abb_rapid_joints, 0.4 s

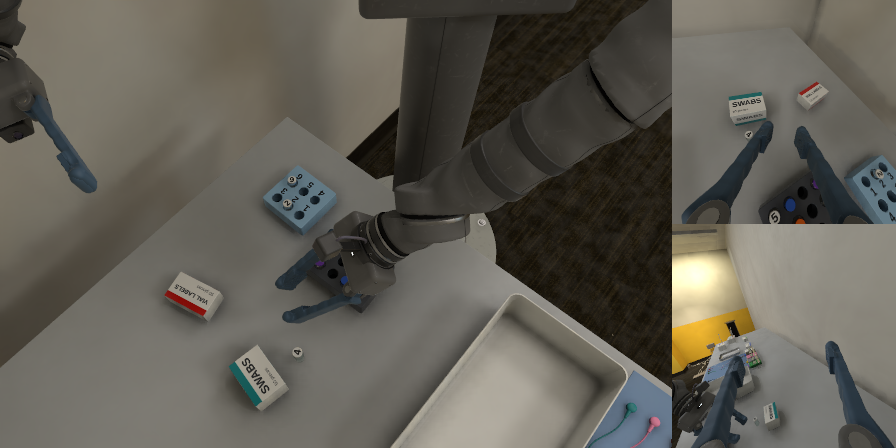R joints 131 17 120 117 53 148 154, 489 -493 363, 91 41 -7, 41 -91 -7, 124. L joints 108 -13 -140 91 144 13 152, 485 -256 88, 19 -73 -66, -97 -26 0, 34. Camera 737 -156 790, -47 -5 -88, -1 100 -5
T_ROB_R: MoveAbsJ [130.5,17.1,120.1,116.7,52.7,148.1,154.4], vmax, fine, tool0;
T_ROB_R: g_MoveTo 124.0;
T_ROB_L: MoveAbsJ [108.2,-13.0,-140.0,91.3,144.5,12.8,152.1], vmax, fine, tool0;
T_ROB_L: g_MoveTo 34.4;

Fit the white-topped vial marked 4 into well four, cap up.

T_ROB_R: MoveAbsJ [130.6,17.1,120.1,116.7,52.6,148.1,154.3], vmax, fine, tool0;
T_ROB_L: MoveAbsJ [105.1,-12.7,-141.4,83.6,150.1,11.2,150.1], vmax, fine, tool0;
